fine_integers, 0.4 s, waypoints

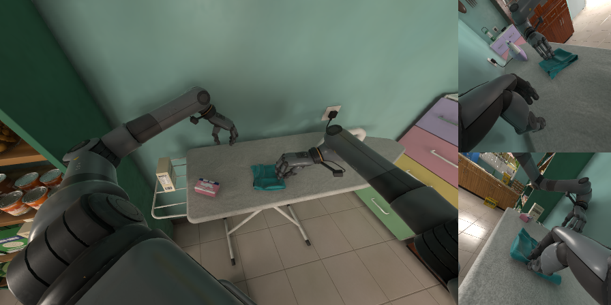R 560 79 901, -23 28 -93, -41 84 35, 0, tips 16 37 125, 24 51 125, 6 51 126, -13 48 121. L 549 349 971, 0 0 -100, -55 84 0, 40, tips 17 -19 124, 26 -75 125, 6 -75 125, -15 -75 121. Camera 119 45 1403, 61 40 -69, 55 -84 0
55985,7929,90111,6794,-28586,-4926,0,1624,3668,12499,2384,5136,12521,560,5069,12601,-1260,4751,12128,54878,34882,97090,8994,-30080,-12,3964,1680,-1864,12360,2606,-7469,12488,560,-7488,12492,-1510,-7498,12069

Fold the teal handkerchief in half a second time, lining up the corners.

56077,7773,89822,6883,-28738,-3981,0,1743,4988,12109,2291,4509,12329,560,4622,12374,-1214,4749,12128,54874,34866,97093,8993,-30080,-9,4005,1692,-1872,12362,2623,-7502,12488,560,-7493,12488,-1470,-7506,12064
